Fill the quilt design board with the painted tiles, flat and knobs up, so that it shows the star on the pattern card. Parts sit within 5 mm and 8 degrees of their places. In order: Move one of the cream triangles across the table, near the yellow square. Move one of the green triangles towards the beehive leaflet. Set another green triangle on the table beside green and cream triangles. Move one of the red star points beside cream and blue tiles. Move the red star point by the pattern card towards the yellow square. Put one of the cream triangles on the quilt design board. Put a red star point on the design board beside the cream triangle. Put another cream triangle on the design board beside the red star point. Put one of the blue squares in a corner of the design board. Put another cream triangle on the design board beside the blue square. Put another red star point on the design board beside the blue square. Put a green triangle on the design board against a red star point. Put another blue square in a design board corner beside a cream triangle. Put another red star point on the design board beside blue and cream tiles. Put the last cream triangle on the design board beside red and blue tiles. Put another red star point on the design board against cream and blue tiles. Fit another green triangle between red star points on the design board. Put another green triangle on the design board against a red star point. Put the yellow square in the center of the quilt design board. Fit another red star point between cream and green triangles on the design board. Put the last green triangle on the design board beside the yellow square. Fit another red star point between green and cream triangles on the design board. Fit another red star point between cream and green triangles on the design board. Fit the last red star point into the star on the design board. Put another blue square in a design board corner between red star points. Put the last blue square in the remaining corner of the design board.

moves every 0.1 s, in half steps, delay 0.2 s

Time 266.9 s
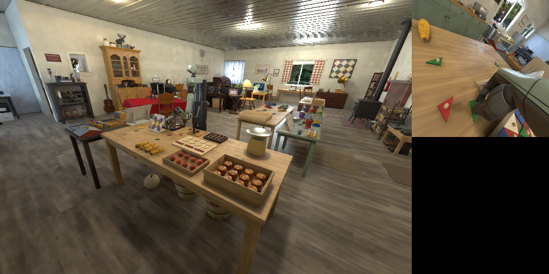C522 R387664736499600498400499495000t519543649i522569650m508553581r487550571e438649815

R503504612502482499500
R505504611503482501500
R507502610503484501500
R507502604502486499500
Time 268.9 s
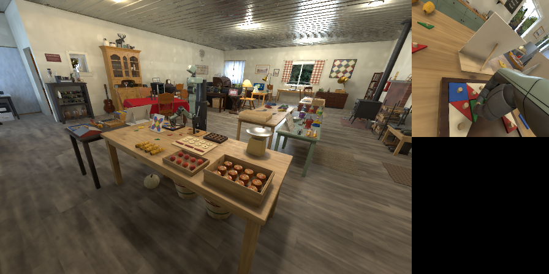C522 R390674782499600499403498475000t519543649i522569650m508553581r487550571e451660861

hold
R499502498
hold
hold
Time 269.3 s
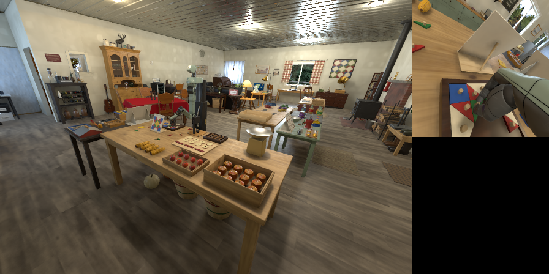C522 R389674781499600499403498478000t519543649i522569650m508553581r487550571e451660860

hold
Rt501503499i500497499
R500498500t501500500i500500501
Rt500499500i500501500
hold
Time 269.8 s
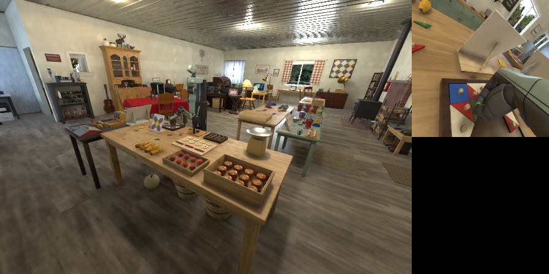C522 R389675781499600499403498478000t519543649i521570650m508553581r487550571e451660860

Rt500499500i500501499
Rt500499500
Rt500495500i499505500m500500501
R502494499t500494500i499506500m500500503r500499504
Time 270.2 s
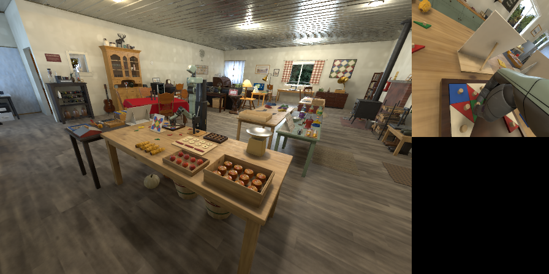C522 R389674781499600499403498478002t519541649i521571650m508553581r487550571e451660860

R501472493i499504500m500501504r500499506
R501454482500498500500t500498500m499501504r500499506
R501458447500494500500m499500503r500500504
R500472410502492499500m500500503
